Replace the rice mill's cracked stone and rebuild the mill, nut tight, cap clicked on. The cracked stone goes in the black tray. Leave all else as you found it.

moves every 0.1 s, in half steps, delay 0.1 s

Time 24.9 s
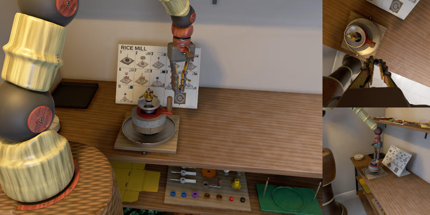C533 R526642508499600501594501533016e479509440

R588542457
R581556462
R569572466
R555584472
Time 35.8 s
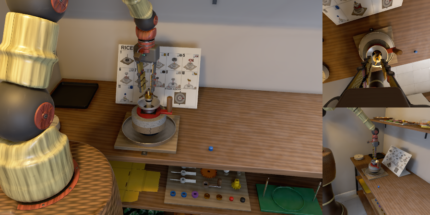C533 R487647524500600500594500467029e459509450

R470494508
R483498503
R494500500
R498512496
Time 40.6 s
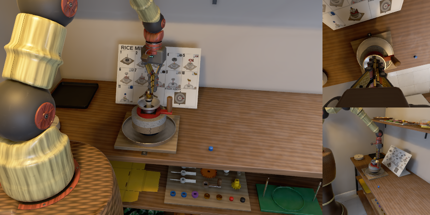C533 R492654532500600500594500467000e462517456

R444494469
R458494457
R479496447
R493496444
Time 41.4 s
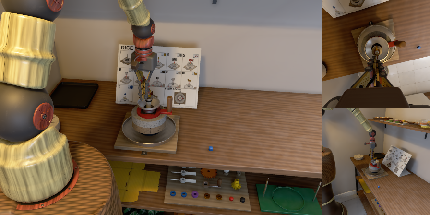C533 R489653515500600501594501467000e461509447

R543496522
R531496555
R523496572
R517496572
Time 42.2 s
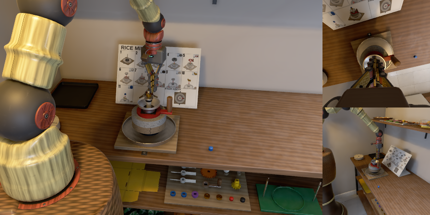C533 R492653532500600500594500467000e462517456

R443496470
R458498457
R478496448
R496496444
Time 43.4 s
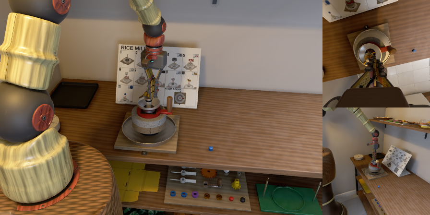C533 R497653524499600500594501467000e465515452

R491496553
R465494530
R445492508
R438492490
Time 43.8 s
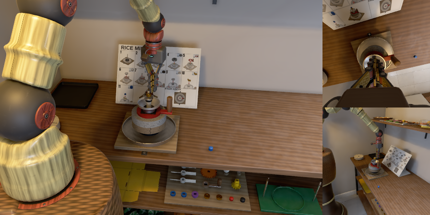C533 R492653532500600500594500467000e462517456

R443494470
R457496456
R478496448
R496498446
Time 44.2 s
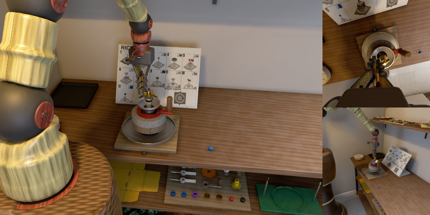C533 R483653524500600500594500467000e458511451

R516498446
R531498450
R545496465
R548496488
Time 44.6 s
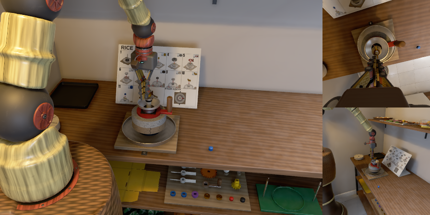C533 R489653515500600500594501467000e461509447

R542496523
R528496549
R512482539
R499464516501500499540
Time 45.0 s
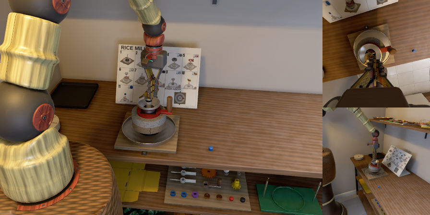C533 R496652522499600500594501467000e464513450

R484454499501500499540
R473456499501500499540
R470474505500500500540
R472492509500500500540
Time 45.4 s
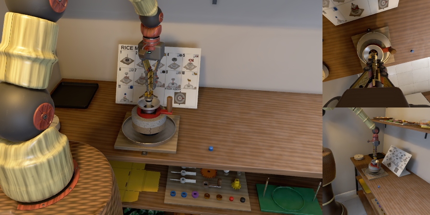C533 R492644522500600501594500467011e461508448

R485500507500500500537
hold
R498494496
hold
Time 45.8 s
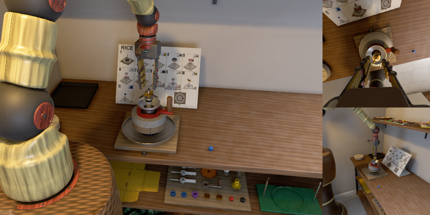C533 R490645524500600500594500467046e460508448

hold
hold
R499498499500508500500
R499500499500516500500
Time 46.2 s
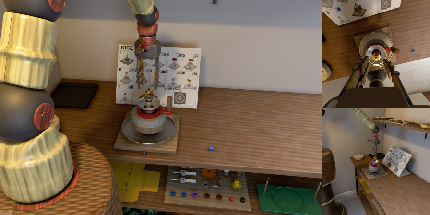C533 R490645524500600500594500465048e460508448

R499502499500524500500
R497502497500530500500
R498504496500534500500
R498504496500536500500
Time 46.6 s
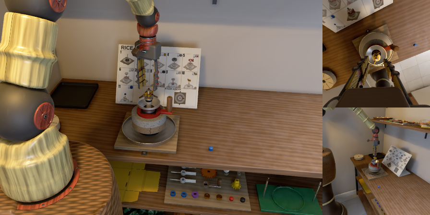C533 R490646524500600500585500447048e460509449

R497504497500536500500
R499502499501534499500
R497502497501534499500
R498504496500532500500
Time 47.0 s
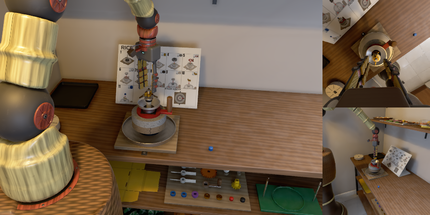C533 R490647524500600501568500427048e460510449

R498510496500524500500
R497518497500514500500
R497522497500506500500
R499524499
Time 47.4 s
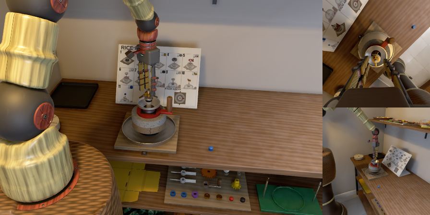C533 R490651524500600500559500419048e461512451

R499514499
hold
hold
R498494496500500500460
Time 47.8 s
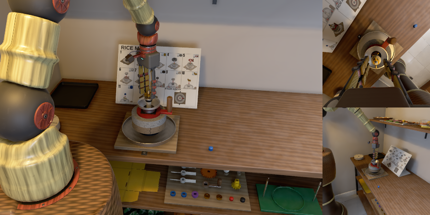C533 R490654524500600500559500419048e461513452

R498496496500500500460
R499496499500500500460
hold
hold
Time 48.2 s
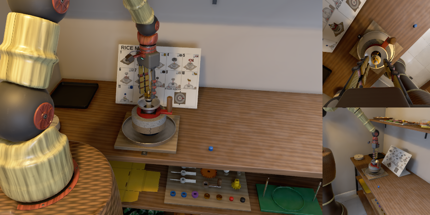C533 R490654524500600500559500419047e461513452

R497496497500500500460
R498496496501500499462
hold
R497496497500500500500
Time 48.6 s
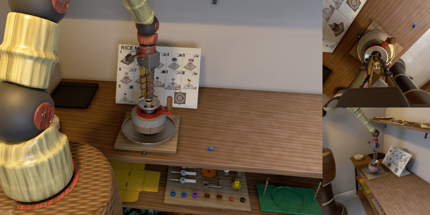C533 R490654524500600500559500419019e461513451

hold
hold
hold
R500472497
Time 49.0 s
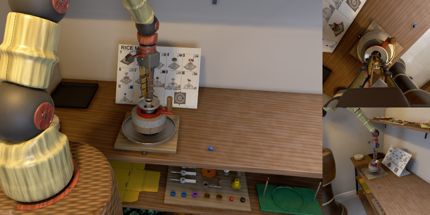C533 R490654524500600500559500419018e461513452

R497448497
R489434500500490500500
R479440499500480500500
R470462502500470500500
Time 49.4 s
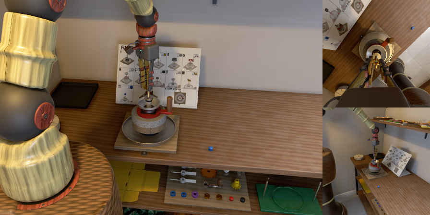C533 R489644524500600500562500422018e459509448

R463484506500464500500
R461498506499462501500
R462498505500462500500
R462496502500462500500
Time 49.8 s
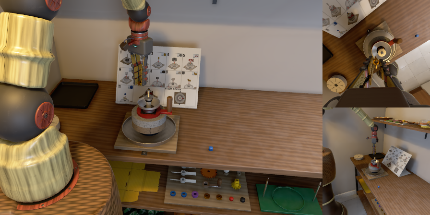C533 R481641526500600500582500443018e455506448

R460494501500462500500
R460494501501462501500
R462496502501462501500
R463496504500462500500
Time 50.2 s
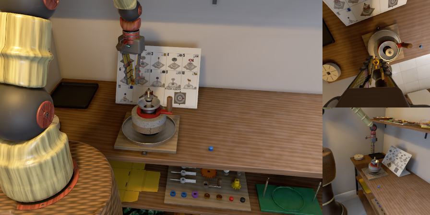C533 R473641526500600501595500468018e451505447

R462498505500462500500
R460498504500462500500
R460496504500462500500
R460494504500462500500
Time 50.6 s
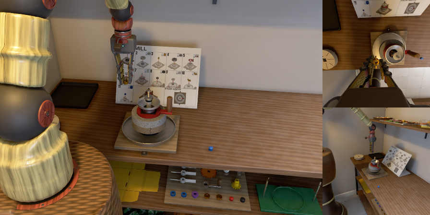C533 R466641528500600500600500492018e448505448

R462496502501462501500
R462498502501462501500
R463496504500462500500
R462496505500462500500
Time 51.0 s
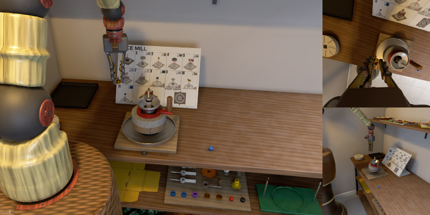C533 R457641529500600500597500524018e443505449

R462496505500462500500
R463498504499462501500
R463496504500460500500
R463496504501462501500
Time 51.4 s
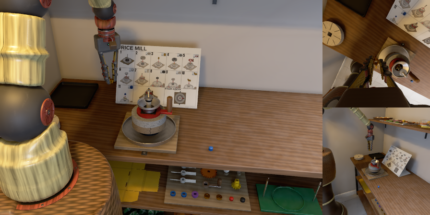C533 R449641531500600500586500550018e440505450

R462496502501462501500
R462496502500462500500
R463496504500462500500
R463496504500462500500
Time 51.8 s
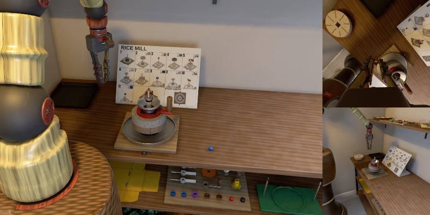C533 R441641532500600500569500572018e436505450

R463498504499462501500
R463502504501462501500
R465508502501462501500
R465526502500462500500
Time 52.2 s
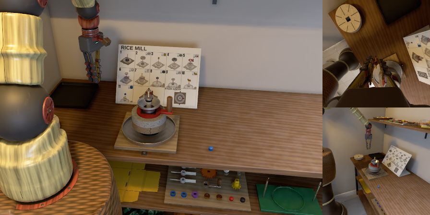C533 R433642533500600500546500589018e432506451

R463546504500462500500
R468574505501466501500
R472594503501470501500
R482606499501478501500
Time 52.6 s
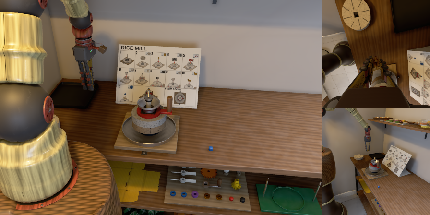C533 R426657534500600499522501597018e429515459

R487608499501484501500
R491608497501490501500
R494606497503492500500
R497604497
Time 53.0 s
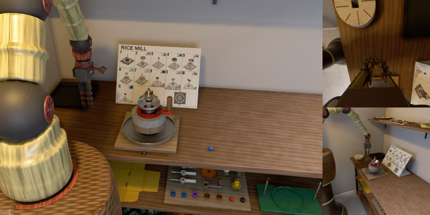C533 R424681535499600499513501599018e427530468

R500600497503498500500
R501580499
R503556497
R501534499
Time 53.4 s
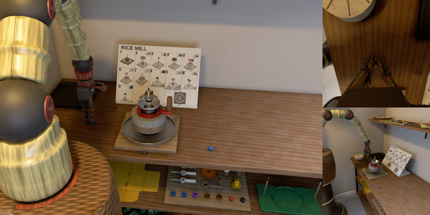C533 R423698535500600500512500599018e426543474

R501524496500500500530
R501510499
R501502499
hold
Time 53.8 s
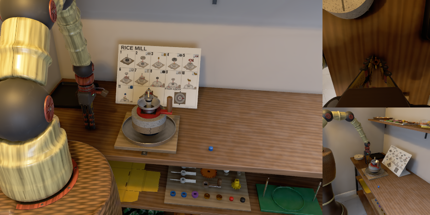C533 R423702535500600500512500599021e426546475

hold
hold
R501496499
hold
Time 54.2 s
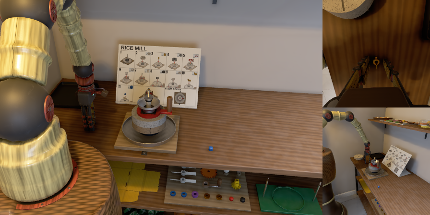C533 R423702534500600500512500599048e426546475

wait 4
R504496498
hold
hold
hold
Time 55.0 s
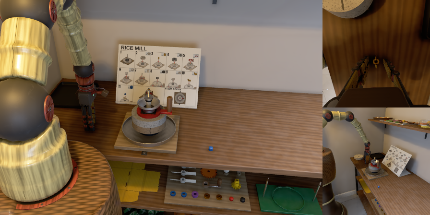C533 R424702535500600500512500599048e427546475

R500474497
R503446497
R503416500
R506402497
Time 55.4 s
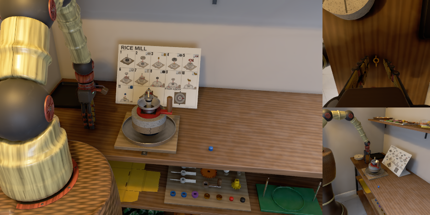C533 R424695535500600500512500599048e427539472

R510392498
R514390497
R521390495
R528392497500500500504
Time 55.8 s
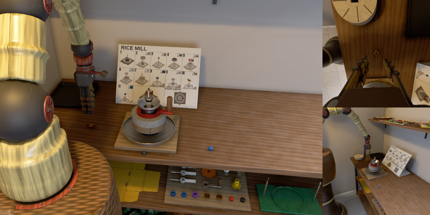C533 R426673534500600500512500599048e429523463

R539396494
R549400492
R563410489
R576420487
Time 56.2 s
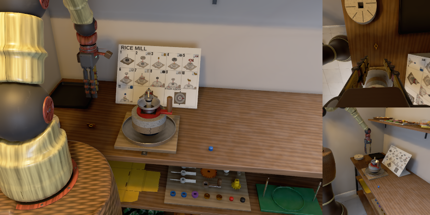C533 R433655533500600501512499599049e432513456

R587438484
R596452484
R603472482
R606484482
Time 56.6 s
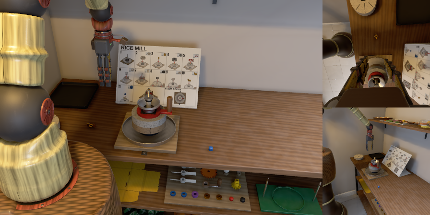C533 R453641530499600501512499599052e443505448

R607494481
R607496481
R607500478
R600508480
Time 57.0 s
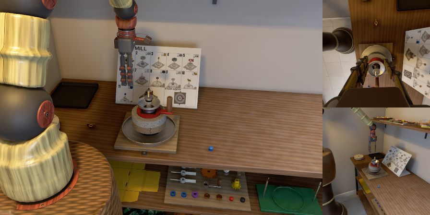C533 R476640526499600500512500599052e454505447

R576532484
R548554491
R520560494
R504550498
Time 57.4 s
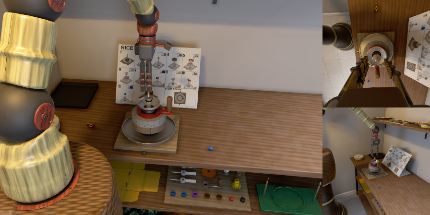C533 R491648523499600500512500599052e461512450

R497538497
R496530496
R497516494
R498504496
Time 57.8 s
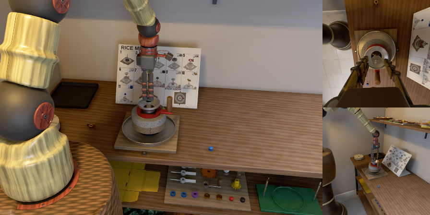C533 R491657524499600500512500599052e462515453

R499496499
R499496499500500500460
R499496499500500500460
R499496499500500500460
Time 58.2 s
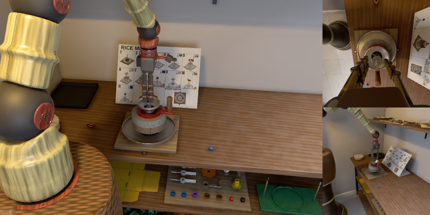C533 R491657524500600500512500599052e462515453

R497496497
hold
R497496497500500500460
R497496497500500500460
